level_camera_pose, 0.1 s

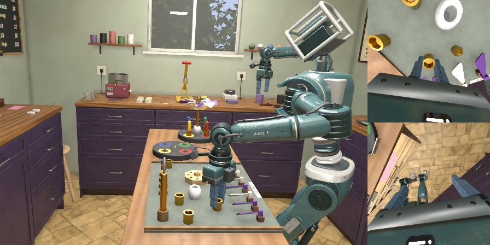R 454 228 1725, 0 100 0, 58 0 81, 110. L 120 450 841, 1 100 -1, 64 0 77, 28. Base. Camera 1368, 1 24 97, 100 -4 0
R614557681500600500558500581110 L530613460501600499564500577028 B500500500

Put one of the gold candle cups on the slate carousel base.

L530608462501600499564500577000
